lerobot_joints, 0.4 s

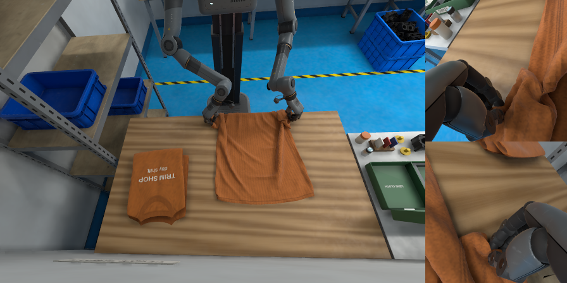R joints 30 22 -73 78 12 -88 130, 492 -104 16, -5 8 -100, 49 -87 -9, 0, tips 17 45 120, 24 57 124, 6 56 123, -13 52 121. L joints -2 23 -22 84 -12 -67 84, 487 341 16, -5 -8 -100, -58 -81 9, 0, tips 17 -46 120, 25 -58 124, 6 -56 123, -13 -53 121. Torso joints 794. Base. Camera 1143 -27 957, -48 -7 -87, -1 100 -8
{"right_j1.pos": 30.2, "right_j2.pos": 22.1, "right_j3.pos": -72.7, "right_j4.pos": 77.7, "right_j5.pos": 12.4, "right_j6.pos": -88.4, "right_j7.pos": 130.4, "right_grip.pos": 0, "right_thumb_x.pos": 17.1, "right_thumb_y.pos": 45.0, "right_thumb_z.pos": 120.0, "right_index_x.pos": 24.4, "right_index_y.pos": 57.4, "right_index_z.pos": 123.9, "right_middle_x.pos": 5.6, "right_middle_y.pos": 55.8, "right_middle_z.pos": 123.3, "right_ring_x.pos": -13.1, "right_ring_y.pos": 52.4, "right_ring_z.pos": 121.0, "left_j1.pos": -1.6, "left_j2.pos": 22.8, "left_j3.pos": -22.3, "left_j4.pos": 83.7, "left_j5.pos": -11.5, "left_j6.pos": -66.9, "left_j7.pos": 83.6, "left_grip.pos": 0, "left_thumb_x.pos": 17.2, "left_thumb_y.pos": -46.1, "left_thumb_z.pos": 119.7, "left_index_x.pos": 24.6, "left_index_y.pos": -58.5, "left_index_z.pos": 123.7, "left_middle_x.pos": 5.6, "left_middle_y.pos": -55.9, "left_middle_z.pos": 123.2, "left_ring_x.pos": -13.1, "left_ring_y.pos": -53.3, "left_ring_z.pos": 121.1, "t1.pos": 793.9, "forward.pos": 0.0, "left.pos": 0.0, "turn_left.pos": 0.0}

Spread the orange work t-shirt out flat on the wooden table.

{"right_j1.pos": 30.1, "right_j2.pos": 21.8, "right_j3.pos": -72.8, "right_j4.pos": 77.4, "right_j5.pos": 12.6, "right_j6.pos": -88.0, "right_j7.pos": 130.1, "right_grip.pos": 0, "right_thumb_x.pos": 22.0, "right_thumb_y.pos": 75.0, "right_thumb_z.pos": 103.1, "right_index_x.pos": 22.5, "right_index_y.pos": 34.6, "right_index_z.pos": 113.9, "right_middle_x.pos": 5.6, "right_middle_y.pos": 44.8, "right_middle_z.pos": 118.3, "right_ring_x.pos": -13.2, "right_ring_y.pos": 52.2, "right_ring_z.pos": 120.9, "left_j1.pos": -1.2, "left_j2.pos": 22.6, "left_j3.pos": -22.5, "left_j4.pos": 82.9, "left_j5.pos": -11.2, "left_j6.pos": -67.1, "left_j7.pos": 83.4, "left_grip.pos": 0, "left_thumb_x.pos": 22.2, "left_thumb_y.pos": -74.1, "left_thumb_z.pos": 102.7, "left_index_x.pos": 22.6, "left_index_y.pos": -35.5, "left_index_z.pos": 113.7, "left_middle_x.pos": 5.6, "left_middle_y.pos": -46.4, "left_middle_z.pos": 118.9, "left_ring_x.pos": -13.3, "left_ring_y.pos": -53.1, "left_ring_z.pos": 121.1, "t1.pos": 793.5, "forward.pos": -0.2, "left.pos": 0.0, "turn_left.pos": 0.0}
